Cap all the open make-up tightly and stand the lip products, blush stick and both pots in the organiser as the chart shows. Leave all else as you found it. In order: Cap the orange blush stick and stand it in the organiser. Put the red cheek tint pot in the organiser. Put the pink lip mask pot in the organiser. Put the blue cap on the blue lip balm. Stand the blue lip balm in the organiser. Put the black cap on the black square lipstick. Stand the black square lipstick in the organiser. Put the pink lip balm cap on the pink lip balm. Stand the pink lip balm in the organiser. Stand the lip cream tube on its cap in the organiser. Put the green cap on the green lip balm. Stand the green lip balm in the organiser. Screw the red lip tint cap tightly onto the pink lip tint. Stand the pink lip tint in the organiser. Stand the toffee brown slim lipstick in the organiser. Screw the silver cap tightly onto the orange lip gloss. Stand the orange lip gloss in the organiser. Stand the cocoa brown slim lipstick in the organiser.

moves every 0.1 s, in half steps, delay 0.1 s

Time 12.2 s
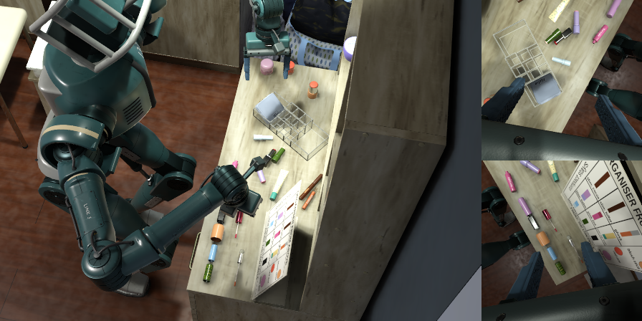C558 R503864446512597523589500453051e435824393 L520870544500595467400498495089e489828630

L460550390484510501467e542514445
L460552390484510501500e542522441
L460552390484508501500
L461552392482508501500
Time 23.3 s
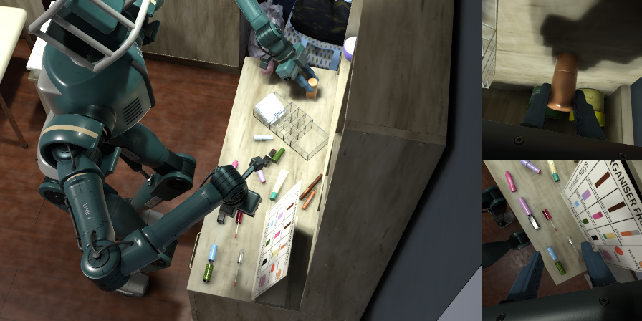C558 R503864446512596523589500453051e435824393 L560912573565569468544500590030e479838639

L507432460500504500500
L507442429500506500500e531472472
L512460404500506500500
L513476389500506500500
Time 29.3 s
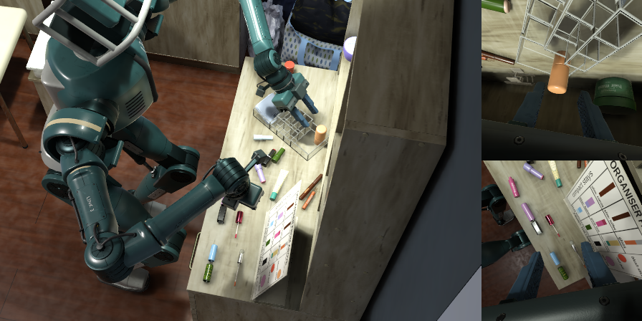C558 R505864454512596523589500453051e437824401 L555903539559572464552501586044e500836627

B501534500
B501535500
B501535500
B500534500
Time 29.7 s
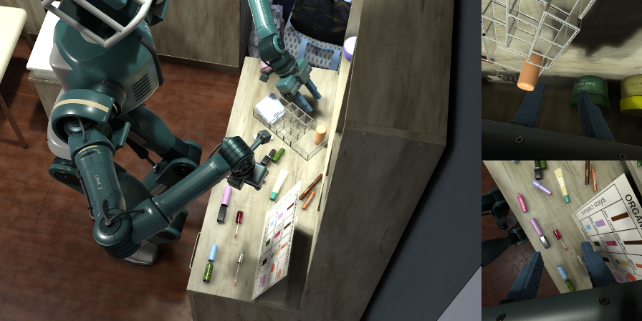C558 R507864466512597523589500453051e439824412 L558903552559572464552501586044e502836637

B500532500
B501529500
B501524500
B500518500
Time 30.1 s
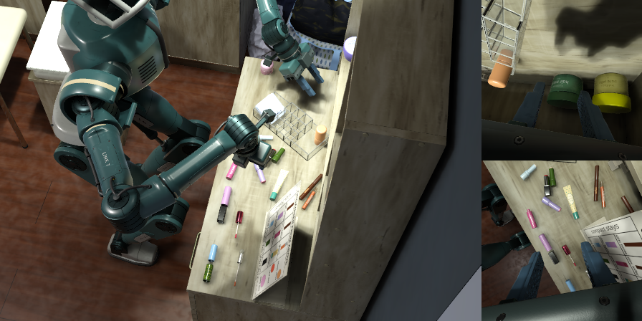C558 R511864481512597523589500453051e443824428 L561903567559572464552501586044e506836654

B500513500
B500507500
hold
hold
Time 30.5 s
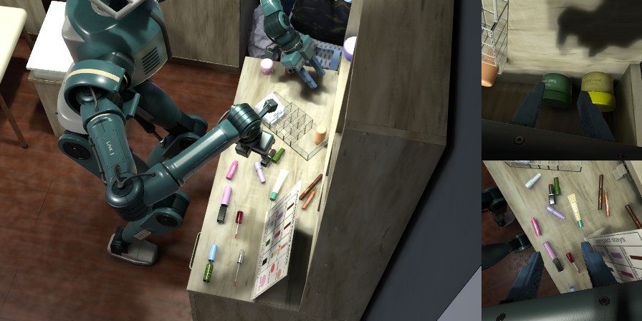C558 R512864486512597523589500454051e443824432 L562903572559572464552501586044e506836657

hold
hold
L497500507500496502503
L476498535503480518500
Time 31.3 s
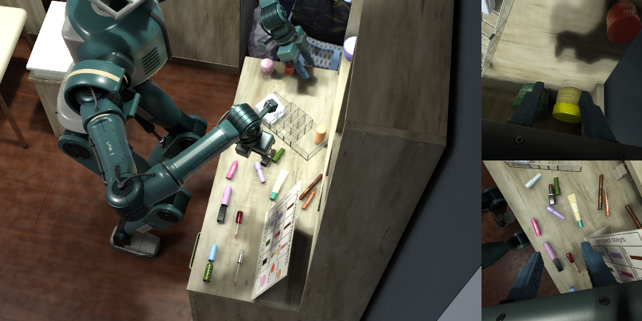C558 R512864486512597523589500454051e443824432 L553905586549586483524506597047e503833663

L455532564511456526500
L468526545510468518500
L481516528506480511500
L491508514
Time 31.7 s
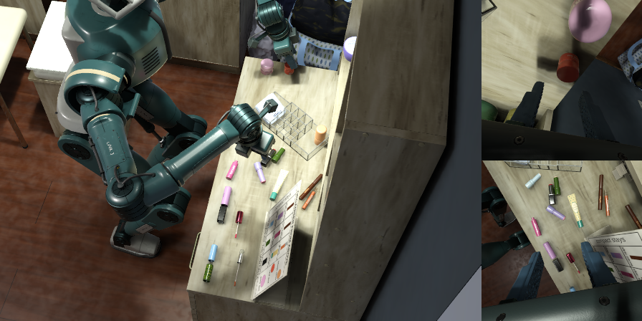C558 R512864486512597523589500453051e443824432 L544911597535593501496501600047e502834664

hold
hold
hold
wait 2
L501510494
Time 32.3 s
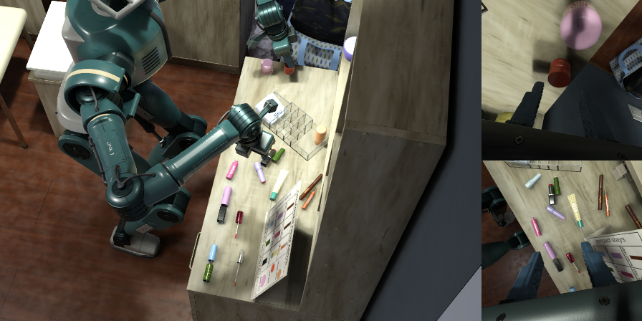C558 R512864486512597523589500453051e443824432 L544911599534594502493500600047e502834664

L502520487500498502500e515504483
L500524490e513504483
L499522496500500500500
L498524500
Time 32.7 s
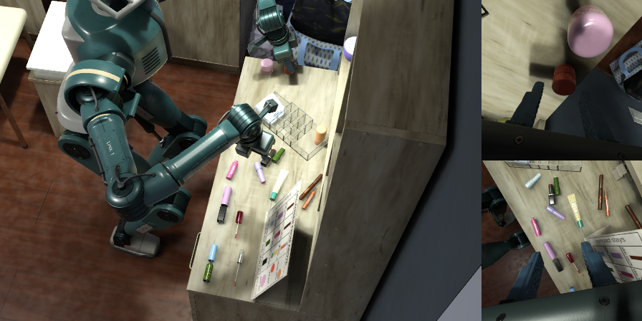C558 R512864485512597523589500453051e443824432 L544916597534594503492500600047e504836661

L500522500
L500514500
hold
hold
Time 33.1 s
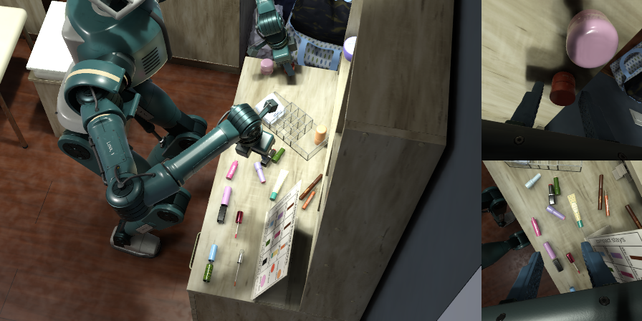C558 R512864486512597523589500453051e443824432 L544919597534594502493500600047e504837661

L500498500500500500471
hold
L500500500
hold
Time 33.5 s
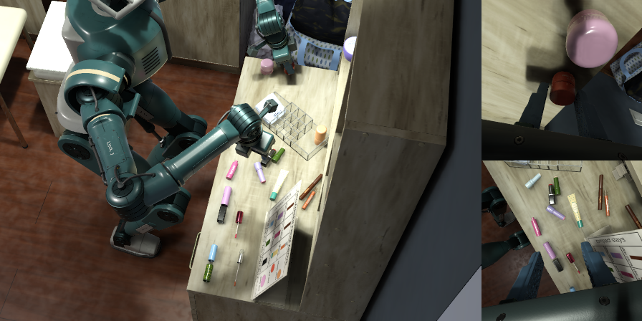C558 R512864486512597523589500453051e443824432 L544919597534594502493500600031e504837661

hold
hold
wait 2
L503468485500506500500
L506436466500514502500
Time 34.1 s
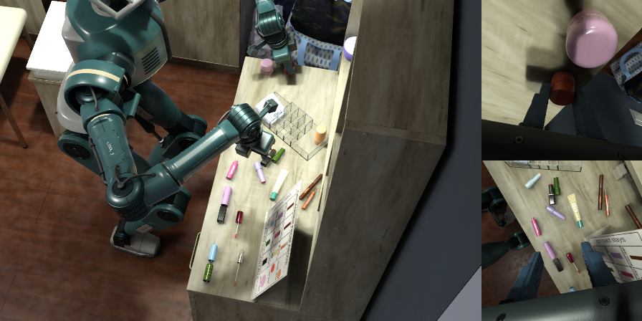C558 R512864486512597523589500454051e443824432 L544916596534594502494500600030e504836661

L513432432501528504500
L518448405501540504500
L521460388501544504500
L522464384500544502500
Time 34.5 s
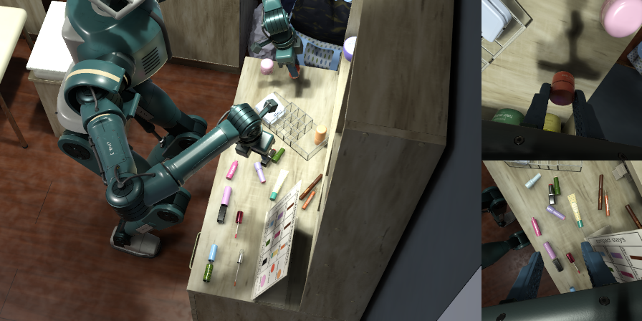C558 R512864486512597523589500453051e443824432 L547904577531595494520499598030e510831650

L522468382498546500500e532484412
L520470382498546498500e526490413
L520472382498546498500e521498410
L518478384498544498500
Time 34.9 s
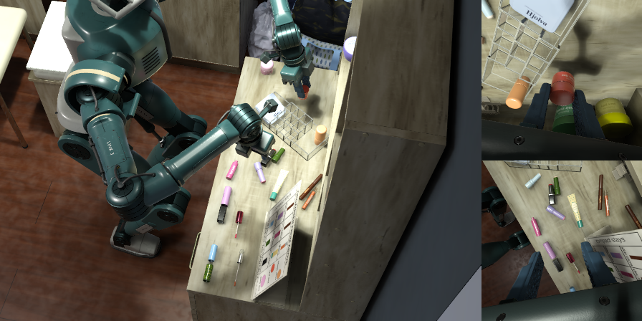C558 R512864486512597523589500453051e443824432 L551898552527595484552500585030e516829631

L516490405497536496500
L513504428497528496500
L509508453498518498500
L505506473500510498500
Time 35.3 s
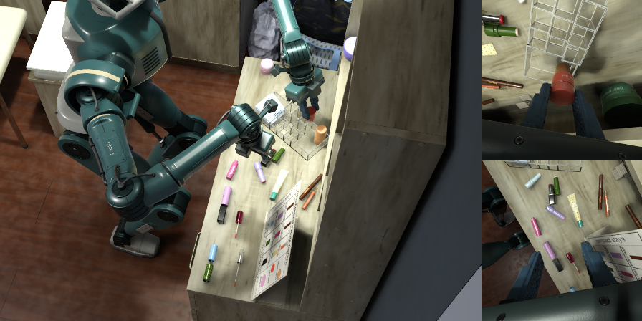C558 R512864486512597523589500453051e443824432 L554897536524594477569500572030e517831619

L502502487
hold
hold
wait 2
L501504496
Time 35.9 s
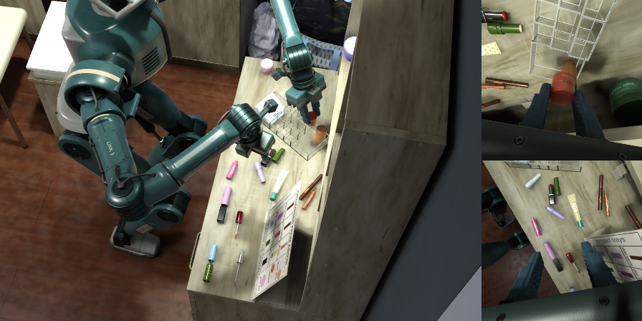C558 R512864486512597523589500454051e443824432 L554897533524594477571499571030e518832616

L500506492500502502500
L498506492
hold
L498510500
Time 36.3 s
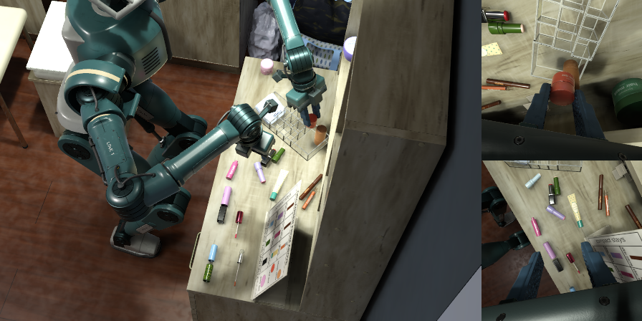C558 R512864486512597523589500453051e443824432 L554898532523594476571500570030e518833615

L498520500
L500524500
L500524500
L500522500
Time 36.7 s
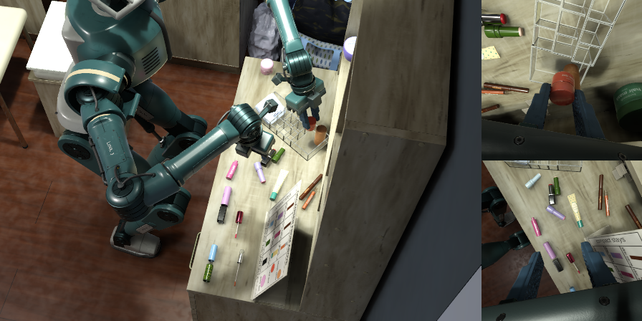C558 R512864486512597523589500453051e443824432 L554903532523594476571500570030e518835614

L500522500
L500524500
L500524500
L500522500
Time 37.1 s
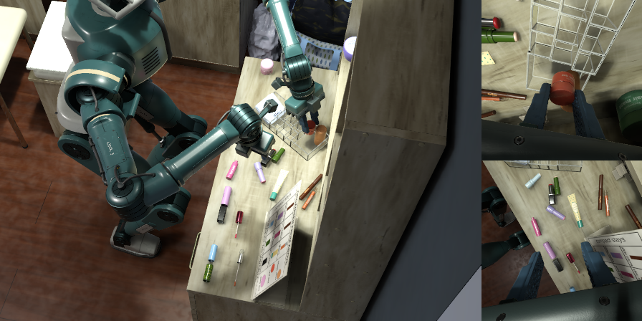C558 R512864486512597523589500453051e443824432 L554907532523594476571500570030e518837614

L500520500
L500514500
hold
hold
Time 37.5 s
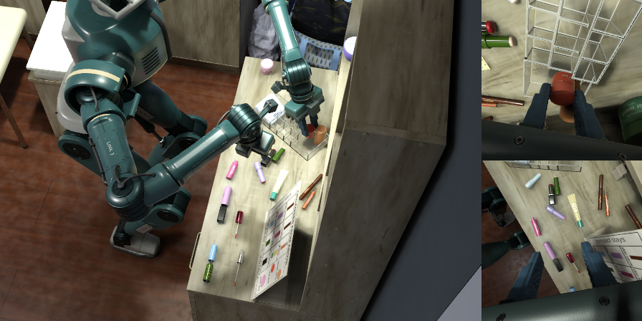C558 R512864486512597523589500453051e443824432 L554911532523594476571500570030e517839613

hold
L502510508
L503520514
L500524510
L499524504
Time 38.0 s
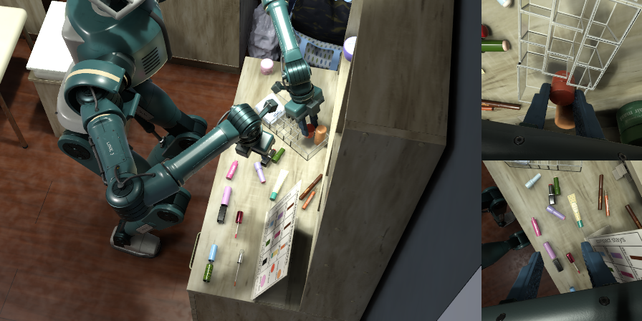C558 R512864486512597523589500453051e443824432 L555914534523594476571500570030e517841614

L498522500
L498530500
hold
L500502500
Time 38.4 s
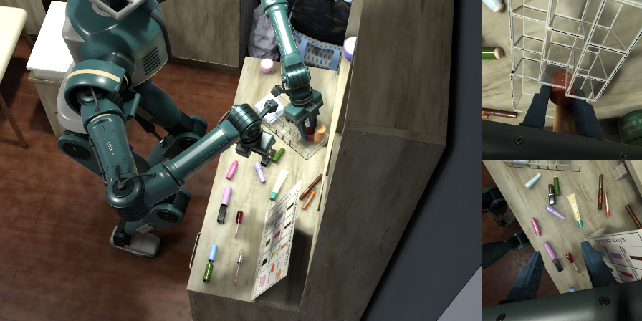C558 R512864486512597523589500453051e443824432 L555918534523594476571500570030e517843614

hold
hold
L500502500500500500510
L500502500500500500504
hold
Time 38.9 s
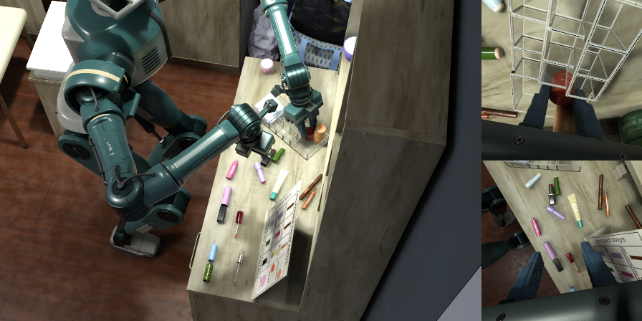C558 R512864486512597523589500453051e443824432 L555918534523594476571500570039e517843614

hold
hold
hold
L496462509500496502500
L490426524501490506523
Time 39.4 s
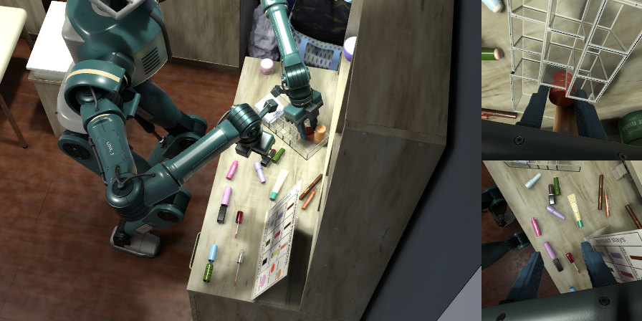C558 R512864486512597523589500453051e443824432 L554917534523594476571500570034e517841615

L477426558504482511500
L461450591505476515500
L450470611505472517500
L446486619508470519500e481476593
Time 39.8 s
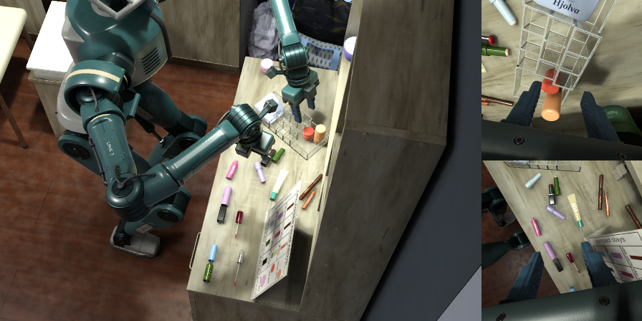C558 R512864486512596523589500454051e443824432 L548904548518597482560504580057e516833631

L446498620510470518500e475478590
L446504619509470517500
L446510620509470517500
L446516619511470516500
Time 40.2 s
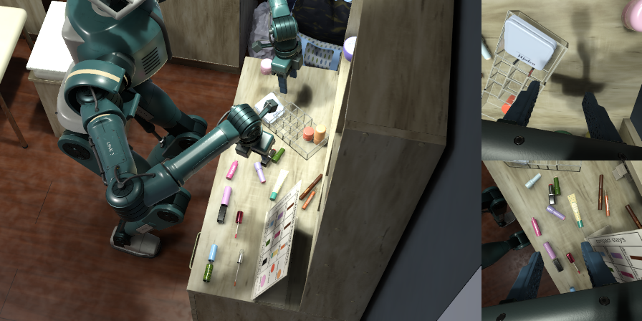C558 R512864486512596523589500454051e443825432 L537903574509599490541505591057e509830651

L451522605511472514500
L458526590510476510500
L470522565508484509500
L483514538505490505500
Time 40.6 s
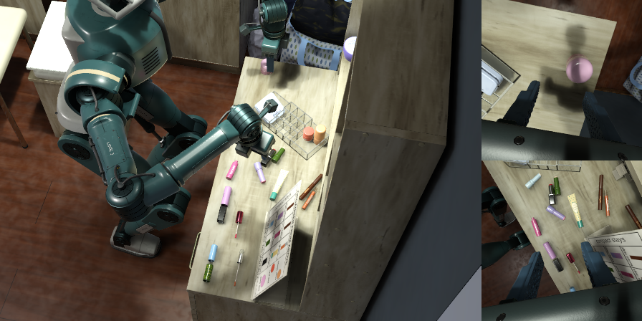C558 R512864486512596523589500454051e443824432 L527908595502600498522501597057e501832664

L491508518
hold
hold
hold
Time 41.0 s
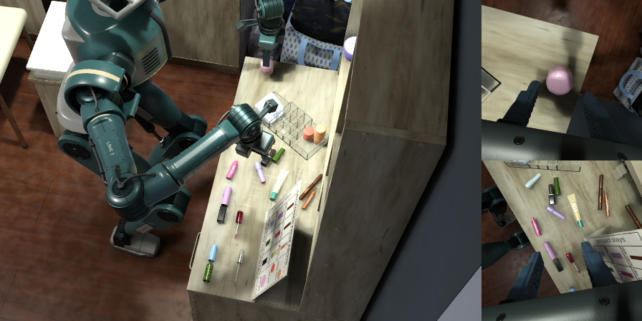C558 R512864486512597523589500453051e443824432 L525909598500600500520500598057e500832666

hold
L499508496
L498516492500500502500
L497522494
L500522498
L500522500
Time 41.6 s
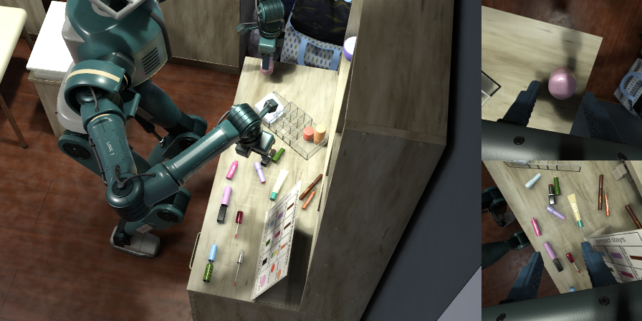C558 R512864486512597523589500453051e443824432 L525912597499600500520500598057e502834664

L500522500
L500514500
hold
hold
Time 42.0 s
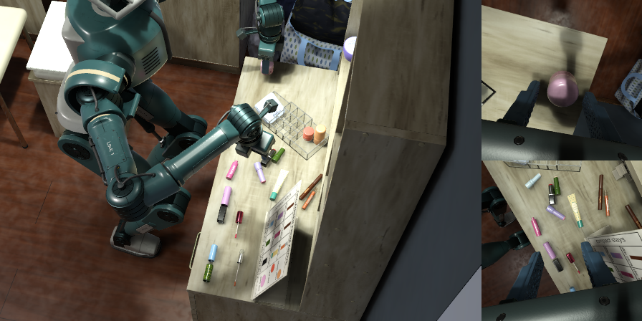C558 R512864486512597523589500454051e443824432 L525916597499600500519500598057e502835664

L500500502500500500471
hold
L500500500
hold
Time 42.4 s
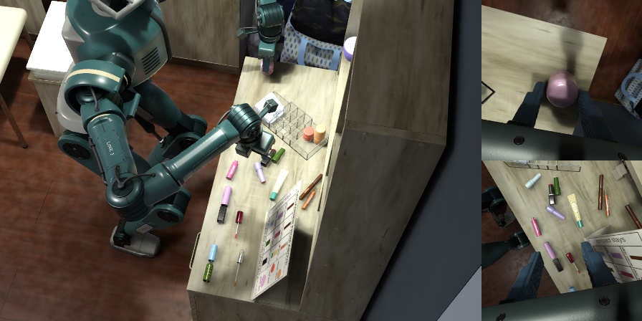C558 R512864486512597523589500454051e443824432 L525916597499600500519500598039e502835664

hold
hold
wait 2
Re500500500 L504458491500488500500e502476498
L510418476500472500500e505460493
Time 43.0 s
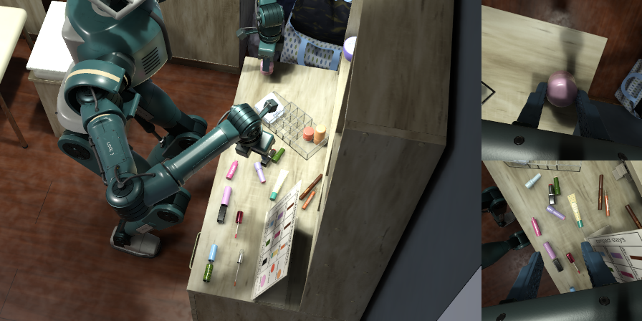C558 R512864486512597523589500453051e443824432 L525913597499600500516500599038e502834664

L522410443500450498500e523460463
L530428413500434500500e542468431
L538446391500426500500e551478405
L543460384500424498500e547480393
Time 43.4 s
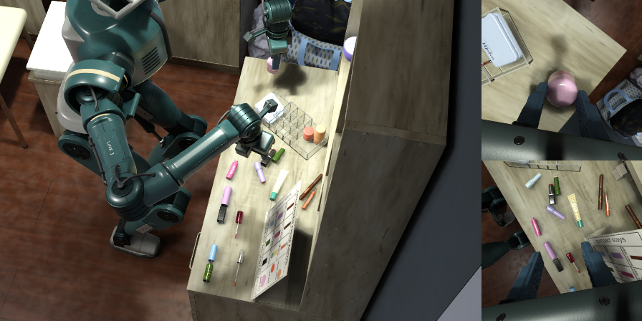C558 R512864486512597523589500453051e443824432 L531897580499600500472500596038e510826650

L542472380500424498500
L543480377500424498500
L543488377498424498500
L543496377498424498500
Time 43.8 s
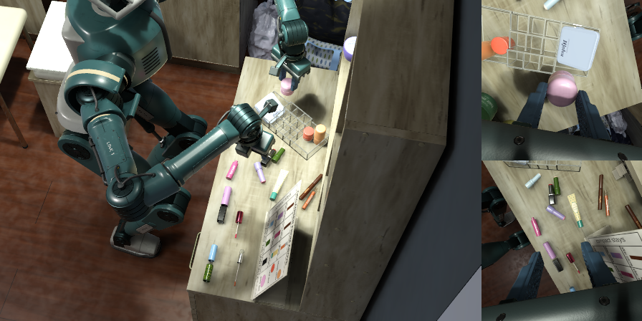C558 R512864486512597523589500453051e443824432 L540892554499600500424500565038e517825624

L544510379500424498500
L541522386499426496500
L532542412499438496500
L523552442499454496500
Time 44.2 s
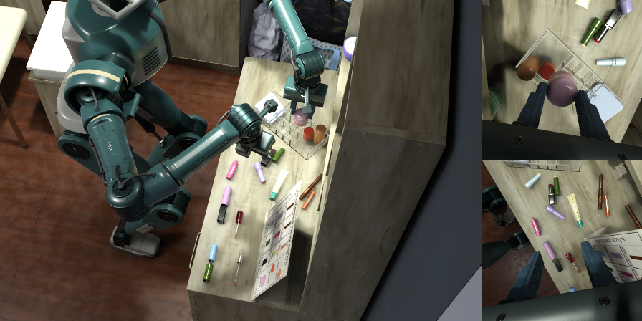C558 R512864485512597523589500453051e443824432 L547895532499600499403499523038e516829602

L516546468500468498500
L511530482500480498500
L505514493
hold
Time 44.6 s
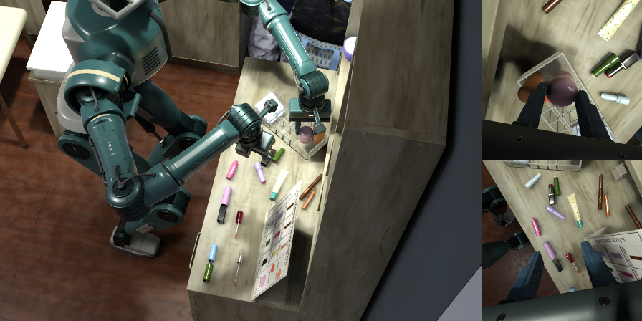C558 R512864486512597523589500454051e443824432 L550903525500600499400500502038e512836589

hold
hold
hold
L504504499498500500500
L508508498
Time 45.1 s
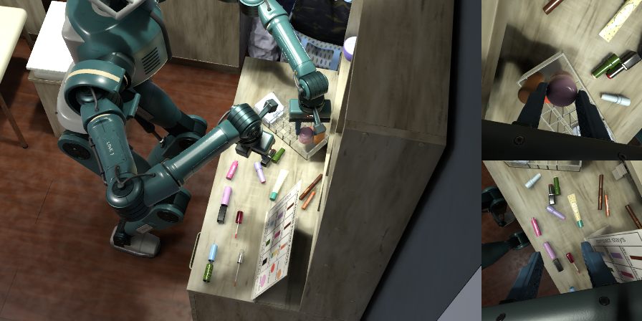C558 R512864486512597523589500453051e443825432 L550903525500600499400500502038e513836589

L506506499
L502504500
L500508500
L500516500
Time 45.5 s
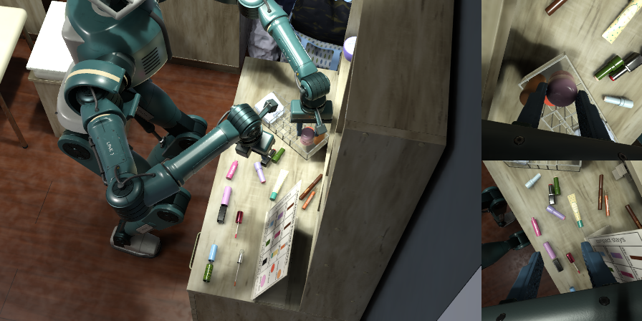C558 R512864486512597523589500453051e443825432 L551905525500600498400500502038e512837589

L502520500
L500518500
L500512500
hold
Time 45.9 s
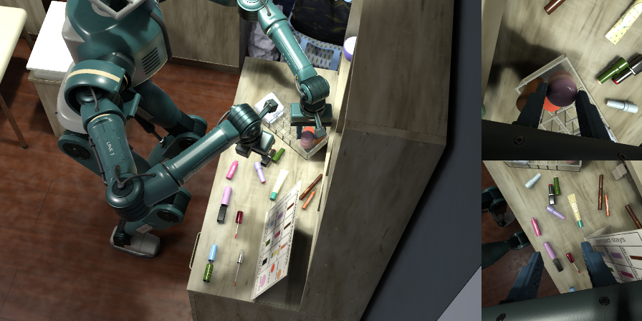C558 R512864486512597523589500453051e443825432 L551908525500600498400500502038e512839588

hold
hold
L494512503
L489522504
L487532507
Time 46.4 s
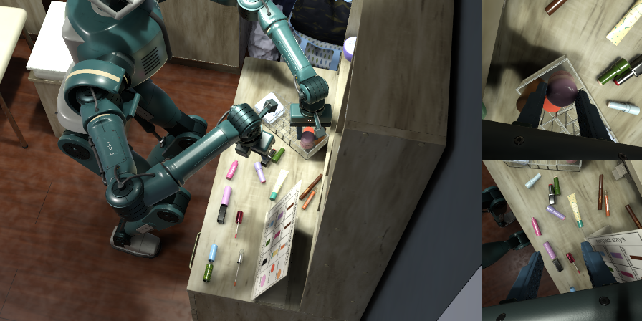C558 R512864486512597523589500453051e443825432 L550911525500600498400500502038e512840589

L498524502
L500520500
L500516498
L500508500
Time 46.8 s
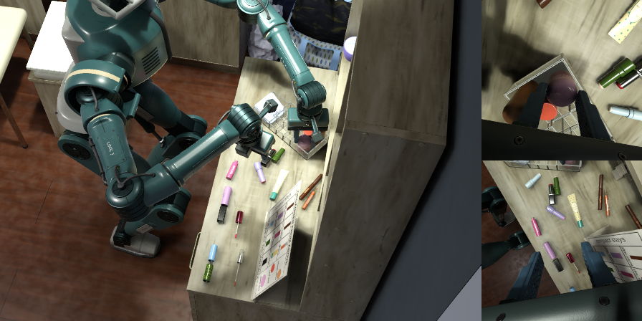C558 R512864486512597523589500453051e443825432 L550915526500600498400500502038e512843589

L500502500
hold
hold
L500500500
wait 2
L500500500500500500510
L500500500500500500506
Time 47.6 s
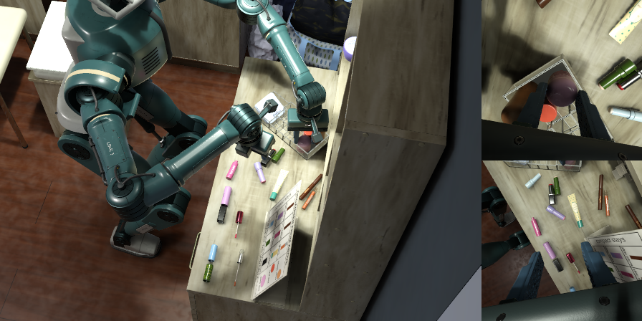C558 R512864486512597523589500453051e443825432 L550915526500600498400500502038e512843589

hold
hold
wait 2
R485520476496538511483 L500460500
R470540453494578522500 L496422501500492500489
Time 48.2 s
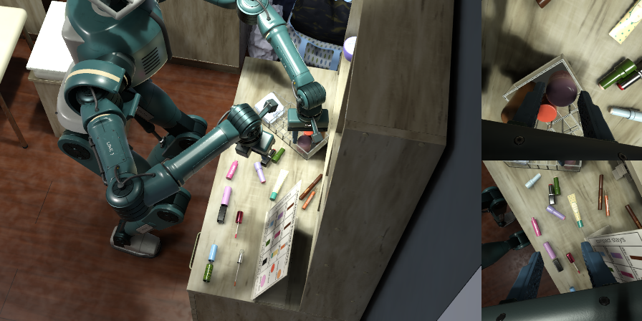C558 R511865485512597522587500451051e442825431 L550915526500600498400500502044e512841589

R465552446492594522500 L474410505500458500500e512432530
R467558447489594518500 L449428512500422502500
R470558453489590514500 L428464520500406502500
R471554455490586512500 L413500523500406500500
